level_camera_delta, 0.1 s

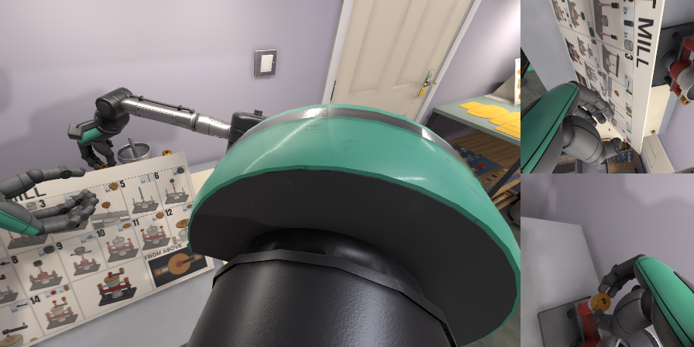R -422 410 527, -1 100 1, -96 -2 28, 26, tips 15 25 124, 24 65 125, 6 67 125, -10 40 66, -21 39 59. L -301 281 303, 53 17 83, 4 -98 18, 30, tips 15 -24 124, 21 -69 126, 4 -69 125, -12 -70 122, -28 -72 109. Base. Head -73 38. Camera 564, 3 62 78, 100 -4 0

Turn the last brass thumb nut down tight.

R500500500500500500494t500503500i499500500m500495500r500500500l500500500 L500500500500500500501t500500500i500501500m500500500l500500500 B500500500
